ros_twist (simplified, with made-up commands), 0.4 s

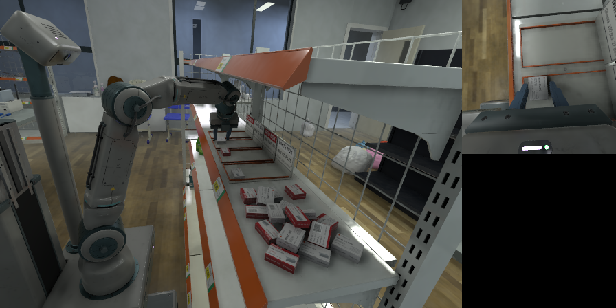R 463 338 986, 1 48 -88, 100 0 2, 44. Base. Camera 290 -561 1280, 22 90 -38, 98 -22 5

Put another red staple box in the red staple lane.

twist: {linear: {x: 0.037, y: -0.202, z: 0.046}, angular: {x: -0.42, y: -0.71, z: -0.20}}
gripper: {position: 0.044}
cmd_vel: {linear: {x: 0.000, y: 0.000}, angular: {z: 0.000}}
